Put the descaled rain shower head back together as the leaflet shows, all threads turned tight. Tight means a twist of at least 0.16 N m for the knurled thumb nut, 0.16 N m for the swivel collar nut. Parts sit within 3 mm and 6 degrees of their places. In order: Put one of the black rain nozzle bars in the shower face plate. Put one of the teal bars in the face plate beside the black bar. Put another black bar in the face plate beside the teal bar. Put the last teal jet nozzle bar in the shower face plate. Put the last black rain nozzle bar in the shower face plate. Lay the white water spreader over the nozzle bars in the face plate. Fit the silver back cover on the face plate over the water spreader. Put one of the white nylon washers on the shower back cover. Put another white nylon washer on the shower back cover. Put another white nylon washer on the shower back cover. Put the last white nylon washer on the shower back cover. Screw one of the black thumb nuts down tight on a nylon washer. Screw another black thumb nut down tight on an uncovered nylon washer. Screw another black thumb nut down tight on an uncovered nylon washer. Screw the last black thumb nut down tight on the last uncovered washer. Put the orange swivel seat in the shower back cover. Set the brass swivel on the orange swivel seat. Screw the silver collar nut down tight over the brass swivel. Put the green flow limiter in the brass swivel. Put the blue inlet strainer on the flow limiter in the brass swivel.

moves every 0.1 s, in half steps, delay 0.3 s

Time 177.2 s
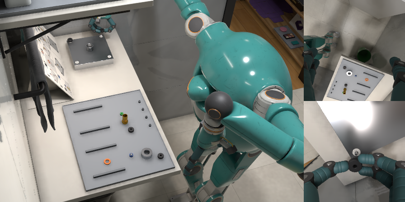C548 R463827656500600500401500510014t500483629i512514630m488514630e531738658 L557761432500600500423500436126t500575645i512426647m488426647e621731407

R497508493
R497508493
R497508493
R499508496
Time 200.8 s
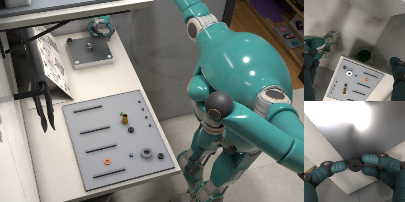C548 R461833654500600500401500514024t500479630i512520631m488520631e528740657 L557761432500600500423500436126t500575645i512426647m488426647e621731407

Rt500505500i500496500m500496500
Ri500495500m500495500
R500500500499504498500t500505500i500495500m500495500
Rt500501500i500495500m500495500
R498500501500512500500t500499499i500499499m500499499
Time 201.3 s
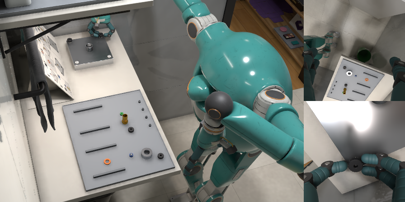C548 R461833654500600500400500510020t500481630i512518631m488518631e528740657 L557761432500600500423500436126t500575645i512426647m488426647e621731407

R500500500502552499500t500503497i500497498m500497498
R499500498502596499500t500507495i500495497m500496497
R499500498501616502500t500508496i500494497m500495498
R498500501501620502500t500505498i500496498m500496499
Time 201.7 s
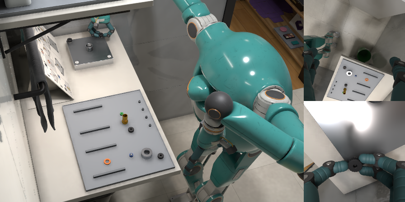C548 R461833654500600500402500519016t500482630i512515631m488515631e528740657 L557761432500600500423500436126t500575645i512426647m488426647e621731407

R498500501501622502500t500505497i500496498m500496498
R498500501500622500500
R498500501500620500500t500507497i500494498m500494498
R498500501500620500500m500495498
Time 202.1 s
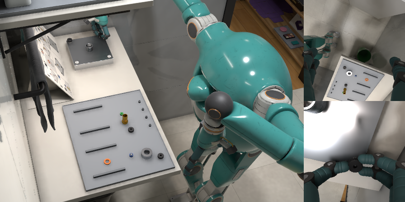C548 R461833654500600500449500586012t500484628i512514630m488513630e528741657 L557761432500600500423500436126t500575645i512426647m488426647e621731407

R496500501501620502500
R497500503502622499500
R499500503500620500500
R499500503500620500500
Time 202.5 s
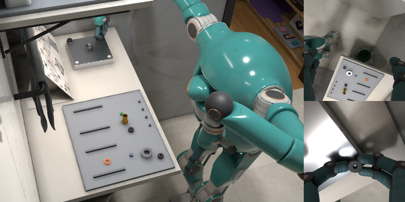C548 R461833654500600499535501594012t500484629i512513630m488513630e528741657 L557761432500600500423500436126t500575645i512426647m488426647e621731407

R499500503500620500500
R500500504502622499500
R500500504503620501500
R501500504501620502500
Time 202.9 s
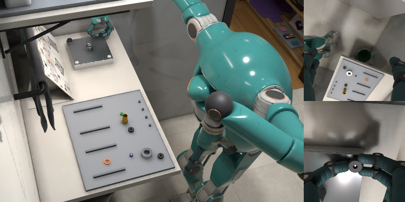C548 R460833654500600499595500532012t500484629i512513630m488513630e528741657 L557761432500600500423500436126t500575645i512426647m488426647e621731407

R501500504500620500500
R501502504500622500500
R501500502500620500500
R503500501500620500500i500493497m500494498
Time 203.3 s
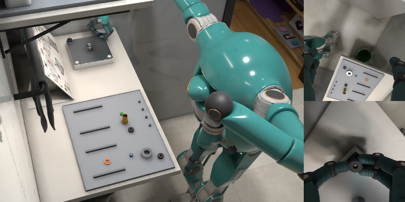C548 R460833655499600500585501447012t500485629i512513630m488513630e528741657 L557761432500600500423500436126t500575645i512426647m488426647e621731407

R503502501500620500500
R503500501500622500500
R503500501500620500500
R502502499500620500500
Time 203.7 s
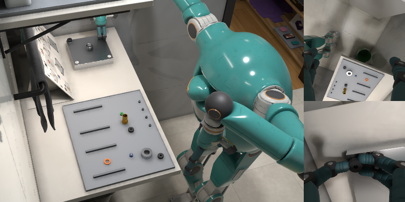C548 R461833655500600500512500401011t500485629i512514631m488513630e528741657 L557761432500600500423500436126t500575645i512426647m488426647e621731407

R502502499502620499500
R502500499502612499500
R502500499500572500500
hold
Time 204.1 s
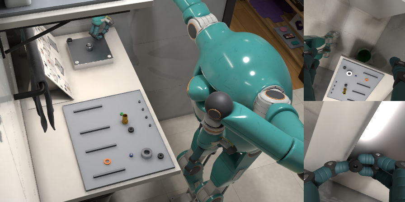C548 R461833655500600500430500428011t500485629i512514631m488513630e528741657 L557761432500600500423500436126t500575645i512426647m488426647e621731407

R500502500500504500500
hold
hold
R500500500500498500500t500505498i500495497m500496498
